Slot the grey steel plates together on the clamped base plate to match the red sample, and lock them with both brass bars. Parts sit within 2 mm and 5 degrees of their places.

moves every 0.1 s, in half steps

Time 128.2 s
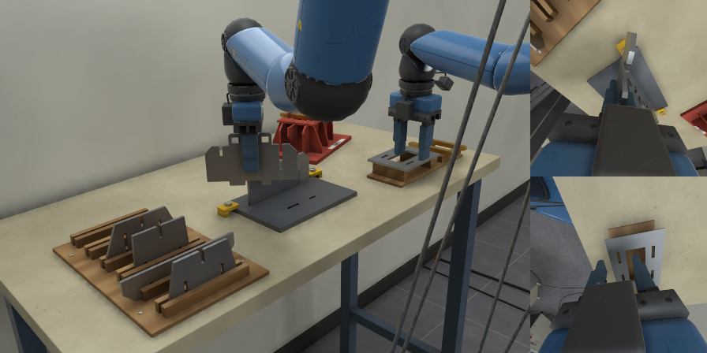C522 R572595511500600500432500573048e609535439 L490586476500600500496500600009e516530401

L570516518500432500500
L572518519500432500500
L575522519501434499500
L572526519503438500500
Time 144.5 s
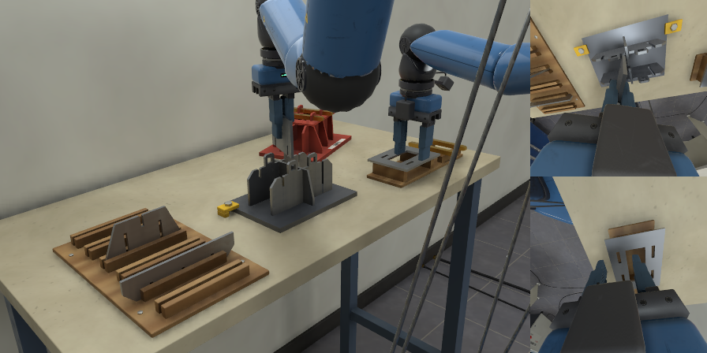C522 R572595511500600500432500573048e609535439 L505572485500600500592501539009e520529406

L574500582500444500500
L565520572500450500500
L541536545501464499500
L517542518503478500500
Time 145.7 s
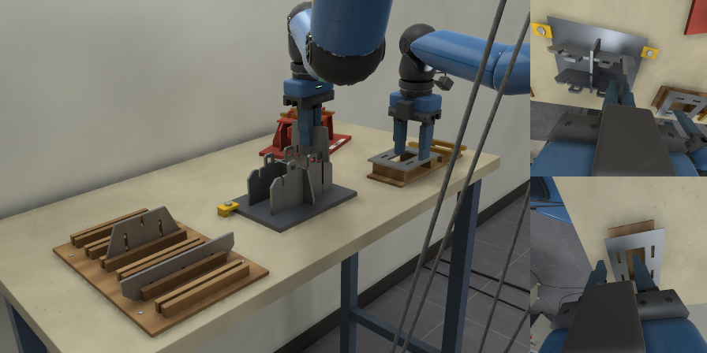C522 R572595511500600500432500573048e609535440 L517582498500600500573500569009e523523418

L500522500
L500532500
L500542500
L500546500
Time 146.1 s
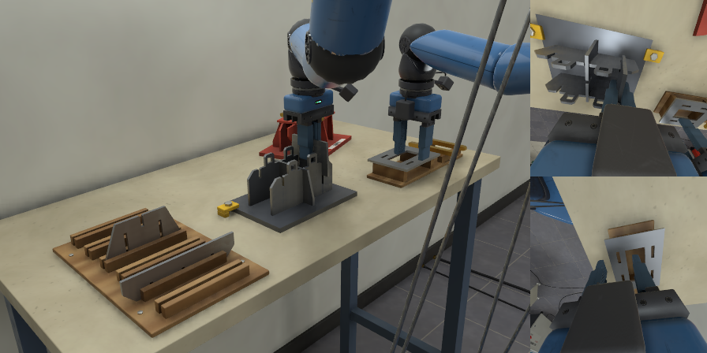C522 R572595511500600500432500573048e609535440 L517591498500600500573500569009e523523418

L500546500
L500540500
L501528499
L501518499
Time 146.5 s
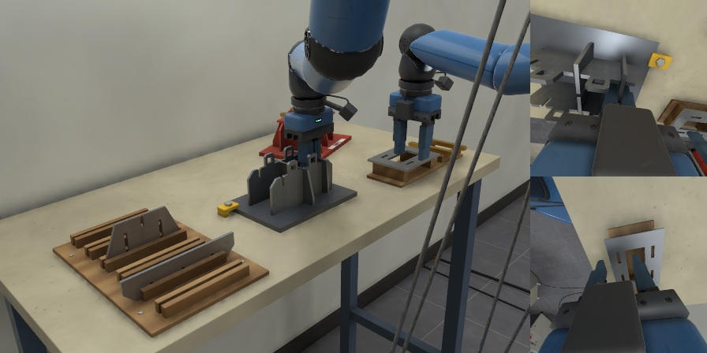C522 R572595511500600500432500573048e609535440 L517599498500600500573500569009e523522420

hold
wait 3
L500500500500500500522
hold
hold
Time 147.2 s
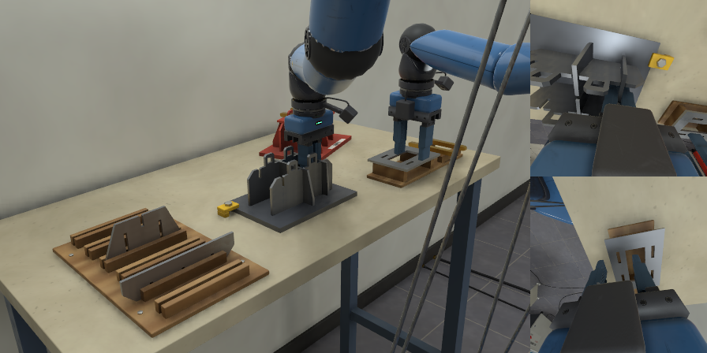C522 R572595511500600500432500573048e609535440 L517600498500600500573500568009e523522420

hold
hold
hold
hold
hold
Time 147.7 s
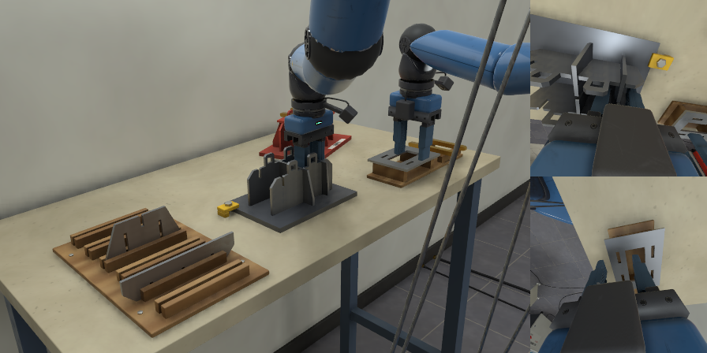C522 R572595511500600500432500573048e609535440 L517600498500600500573500569031e523522420

L500486497
L499460499
L491432492500502500500
L476410481500508500500
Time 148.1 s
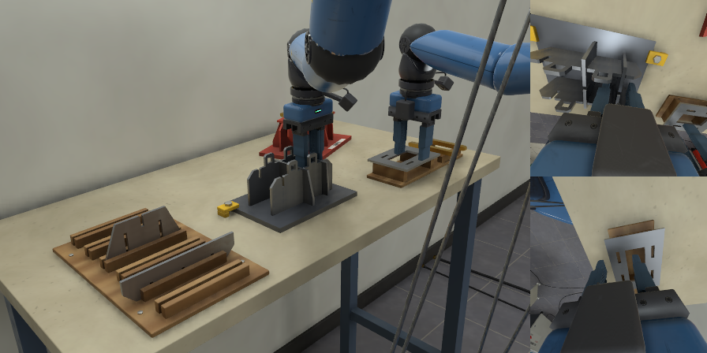C522 R572595511500600500432500573048e609535440 L516591497500600501573500568031e523524418

L453424460499520501500
L424464437497538500500
L407498424499552499500
L402508420500558500500
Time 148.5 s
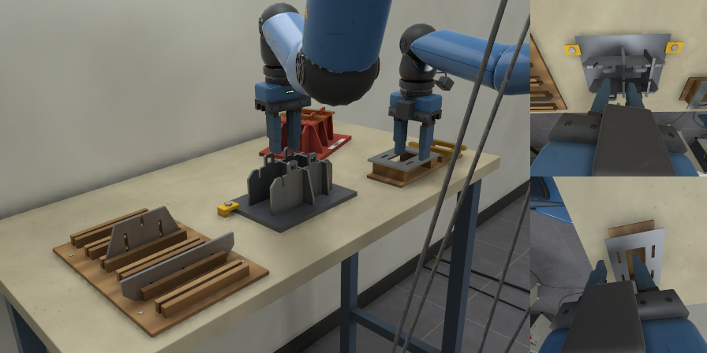C522 R572595511500600500432500573048e609535440 L501581485500600500588500547031e519528407

L404510422499562501500
L404510422499564501500
L405510423499566501500
L405510423499568501500
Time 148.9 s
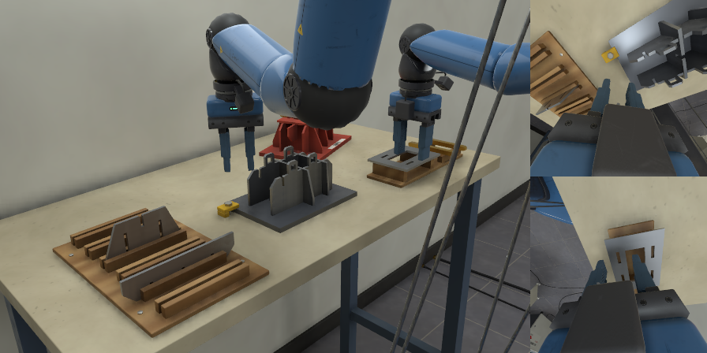C522 R572595511500600500432500573048e609535440 L480583468500600501600500501031e515532396

L404510422499566501500
L404512422499564501500
L404516422500564500500
L404518422500560500500
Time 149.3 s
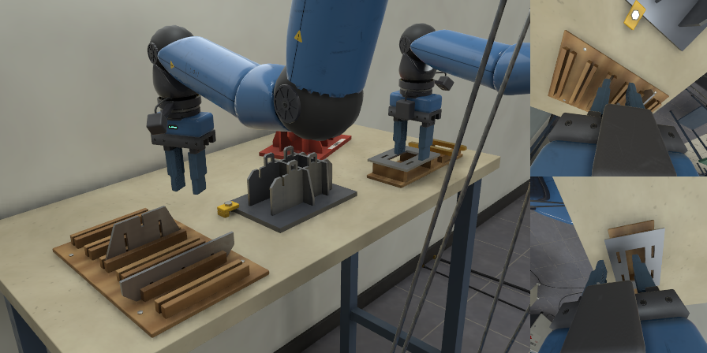C522 R572595511500600500432500573048e609535440 L460586451500600501588500453031e512533390

L414528431499552501500
L432542444499542501500
L457552464499528501500
L481554485500512503500
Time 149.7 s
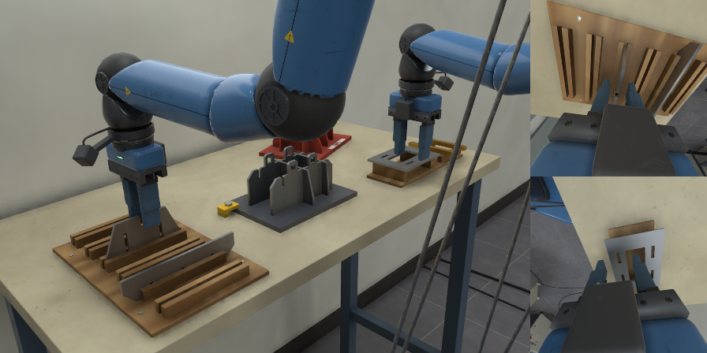C522 R572595511500600500432500573048e609535440 L445595438501600500569500428031e507532388

L494540497
L500518500
hold
hold
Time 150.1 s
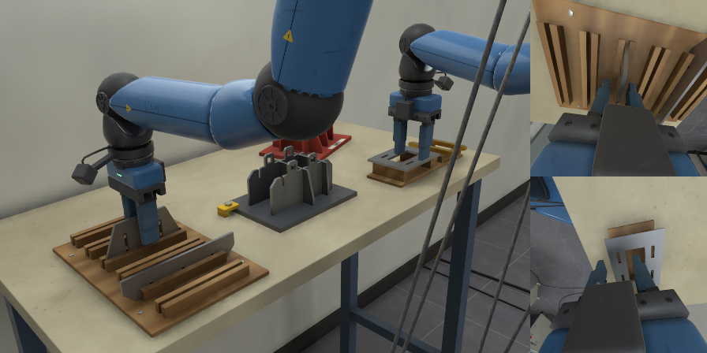C522 R572595511500600500432500573048e609535440 L444600438500600500568500427031e507532388

hold
L500500500500500500469
hold
hold
L500498500
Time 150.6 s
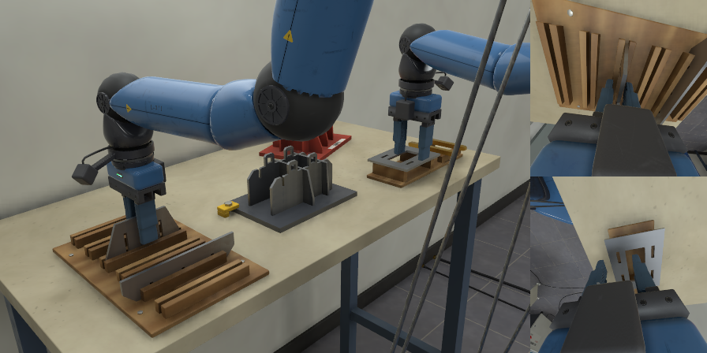C522 R572595511500600500432500573048e609535440 L444600438500600500568500427014e507532388

hold
hold
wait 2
L500486500
L500464500
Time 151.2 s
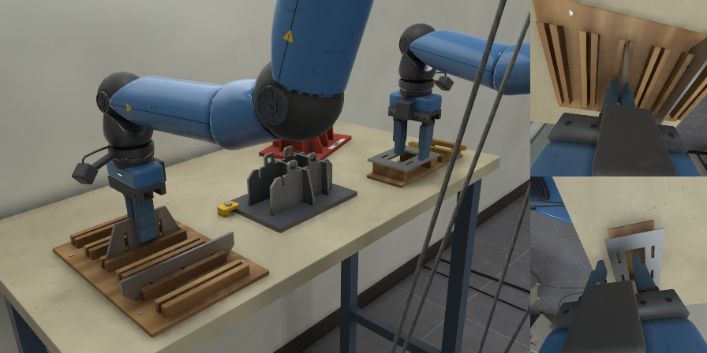C522 R572595511500600500432500573048e609535440 L444599438500600500568500427009e507532388

L507442507500488500500
L525424520500466500500
L549424536500448500500
L568442550499438499500
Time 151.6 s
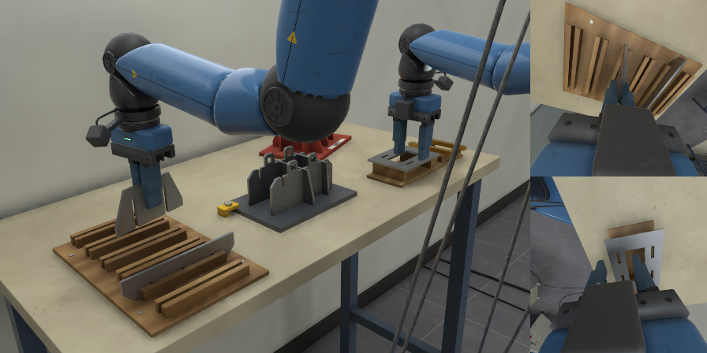C522 R572595511500600500432500573048e609535440 L450585442499600501583501445009e509532388

L577462558499434499500
L578476560500432500500
L578486560501432499500
L578490560501434499500
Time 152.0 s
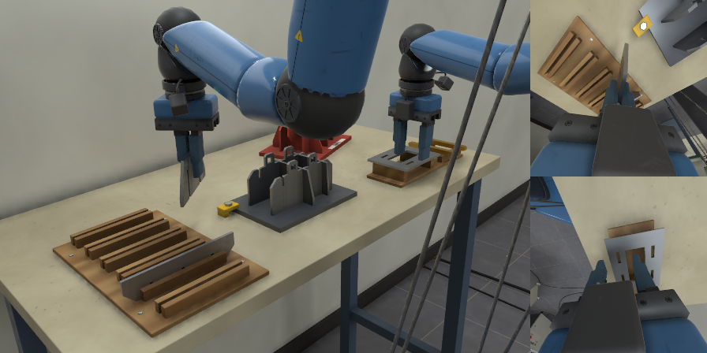C522 R572595511500600500432500573048e609535440 L466579455499600500600501492009e513533391

L578492560499434499500
L581494559499432499500
L585496563501432499500
L587498568503434500500
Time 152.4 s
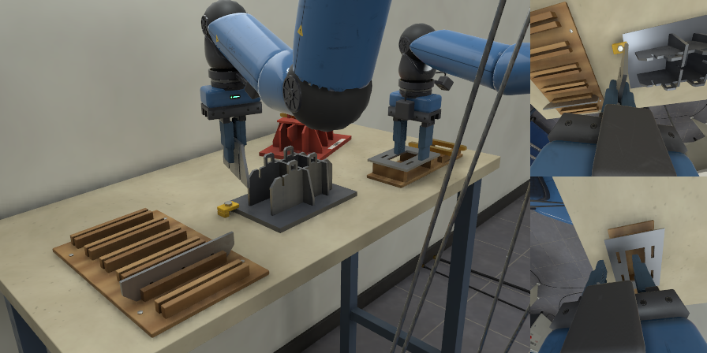C522 R572595511500600500432500573048e609535440 L484578469500600499591500542009e516532397

L577506558500444500500
L556512542500462500500
L532512524501478499500
L513506509
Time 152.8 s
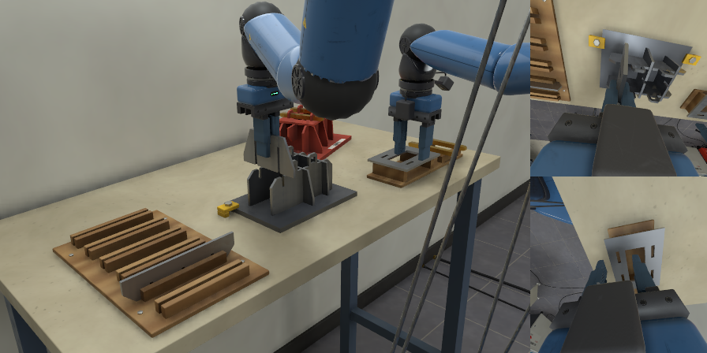C522 R572595511500600500432500573048e609535440 L496580479500600499573501568009e518530402

hold
hold
hold
L499500501
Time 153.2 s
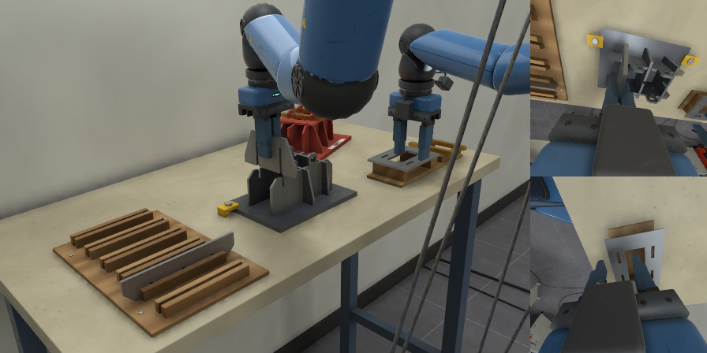C522 R572595511500600500432500573048e609535440 L497581479500600500573500568009e518530402

L499504501
L499508501
L500512500
L501522499
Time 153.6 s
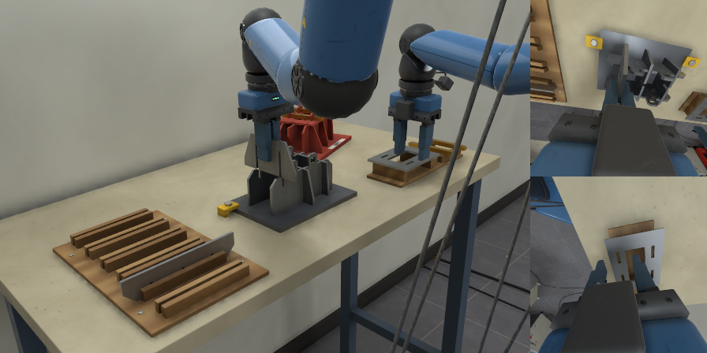C522 R572595511500600500432500573048e609535440 L496583479500600500573500568009e518530402

L501532499
L501542499
L500546500
L500546500
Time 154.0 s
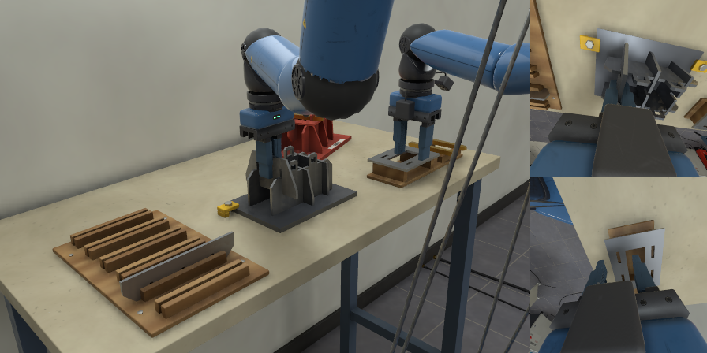C522 R572595511500600500432500573048e609535440 L497592479500600500573500568009e518530402

L500540500501500501500
L500530500
L500518500
hold
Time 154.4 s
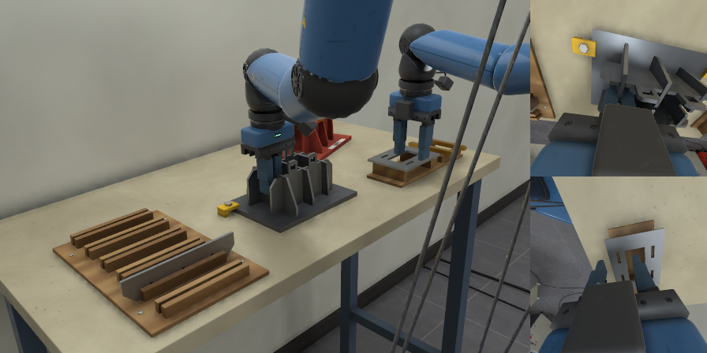C522 R572595511500600500432500573048e609535440 L497600479500600500573500568009e518530403

hold
hold
L500500500500500500522
hold
hold
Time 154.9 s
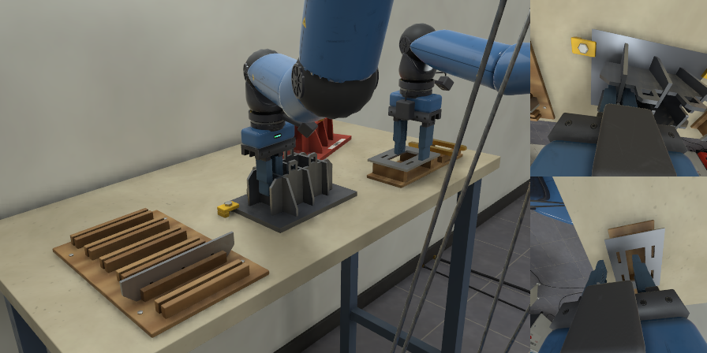C522 R572595511500600500432500573048e609535440 L497600479500600500573500568020e518530403

hold
hold
hold
L500496497
L500474497
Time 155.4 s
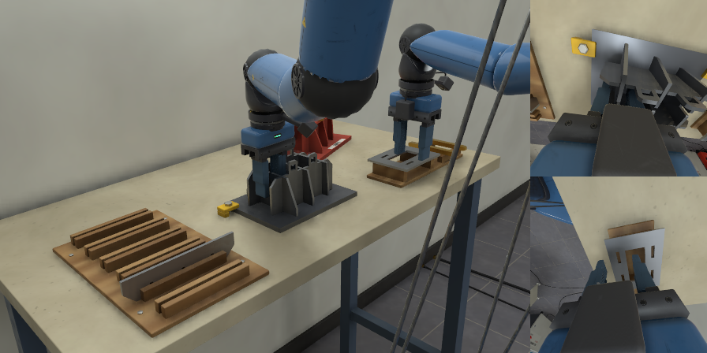C522 R572595511500600500432500573048e609535440 L497599479500600500573500568031e518530403

L498448496500502500500
L491420486500508500500
L481406470499518499500
L464430438499536499500
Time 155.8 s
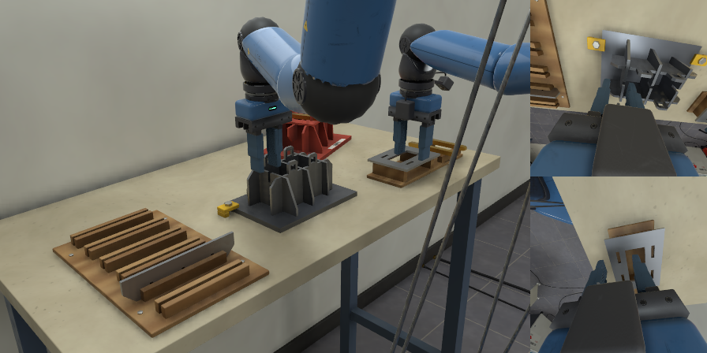C522 R572595511500600500432500573048e609535440 L494583476500600501578500563031e518531399

L450468412500554500500
L445502402499564501500
L444520404497566500500
L446528408497568500500
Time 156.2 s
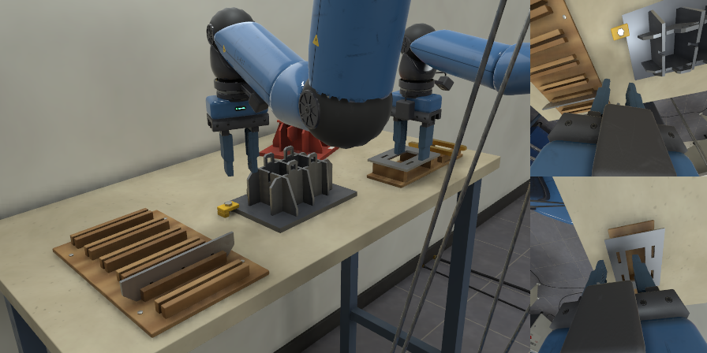C522 R572595510500600500432500573048e609535440 L483581456500600500597500523031e520534386

L446530411500568500500
L447530412500568500500
L449530411499568501500
L447532407499568501500
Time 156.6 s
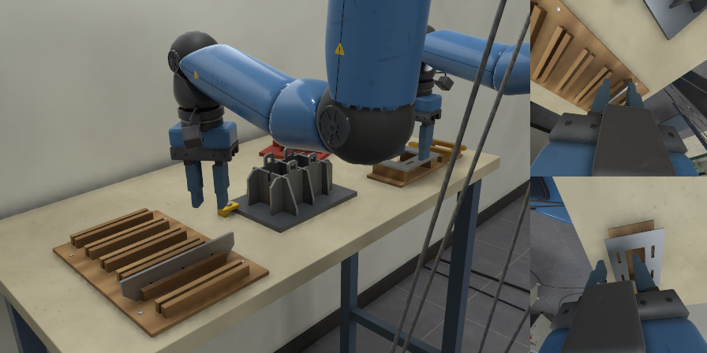C522 R572595511500600500432500573048e609535440 L471588436501600501596500472031e524535376

L444534404499566501500
L444538404499562501500
L449540413499556501500
L467544444499536501500
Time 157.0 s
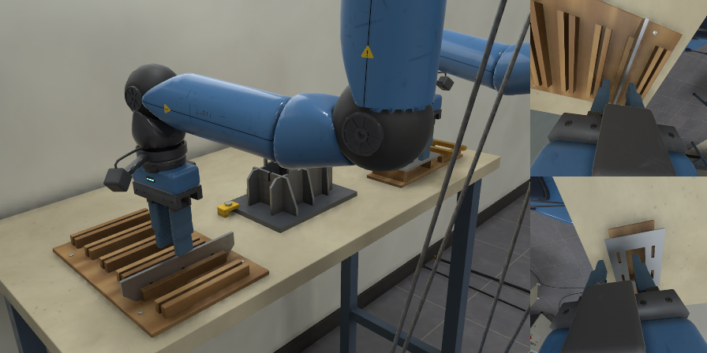C522 R572595511500600500432500573048e609535440 L460595416501600500573500432031e527535373

L486544477499514501500
L497528495
hold
hold
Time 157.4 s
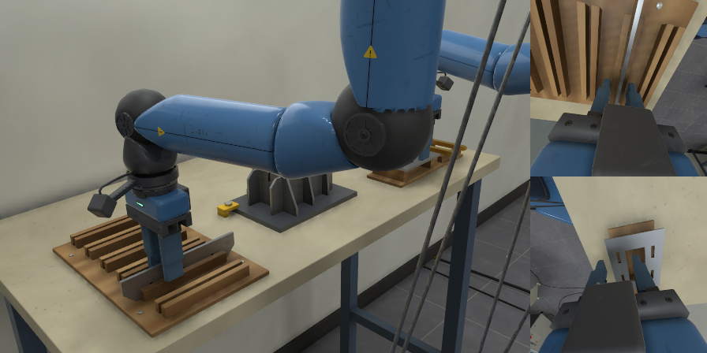C522 R572595511500600500432500573048e609535440 L458602413500600500569500427031e526535373

hold
hold
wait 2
L499500499
hold
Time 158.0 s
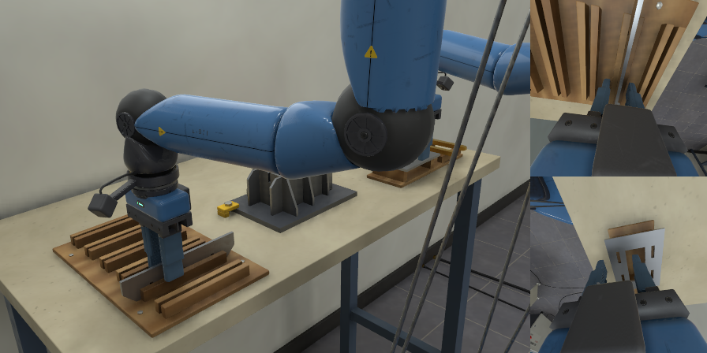C522 R572595511500600500432500573048e609535440 L458602413500600500569500427031e526535373

hold
hold
L500500500500502500469
hold
hold
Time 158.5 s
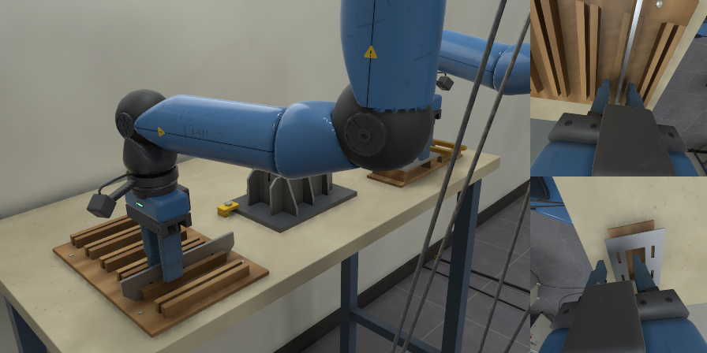C522 R572595511500600500432500573048e609535440 L458602413500600500568500427026e526535373

hold
hold
hold
hold
hold
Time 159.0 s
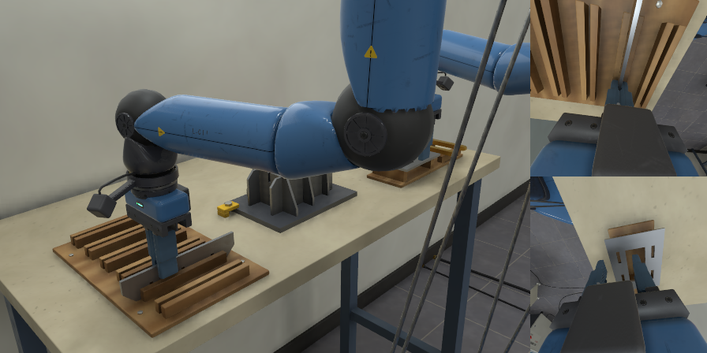C522 R572595511500600500432500573048e609535440 L458602413500600500568500427005e526535373

L501488499
L501466499
L505442510
L515422525
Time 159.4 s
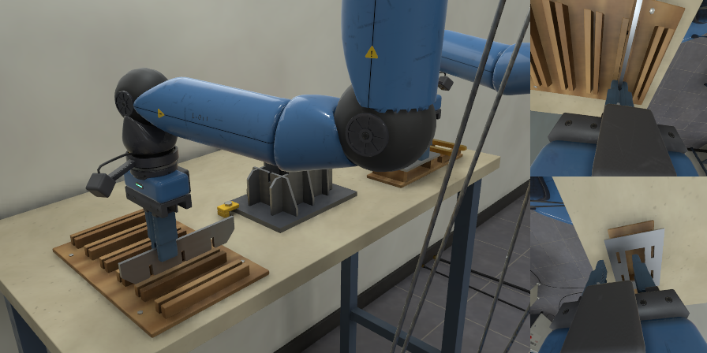C522 R572595511500600500432500573048e609535440 L459593415500600499568500427005e527535372

L529420548
L545434570
L556450588501500499500
L559462596
